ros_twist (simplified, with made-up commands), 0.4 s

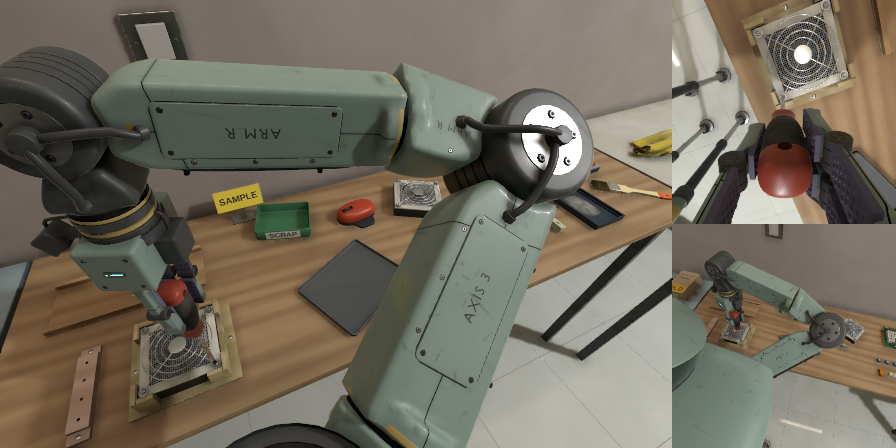R 490 84 201, 0 1 -100, 95 -30 0, 31. Base. Head -20 44. Camera 233 -28 539, 68 -25 -69, -34 -94 0

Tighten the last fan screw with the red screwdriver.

twist: {linear: {x: 0.002, y: -0.002, z: 0.000}, angular: {x: -0.01, y: 0.01, z: -0.91}}
gripper: {position: 0.022}
cmd_vel: {linear: {x: 0.000, y: 0.000}, angular: {z: 0.000}}
head: {pan: 0.00, tilt: 0.00}
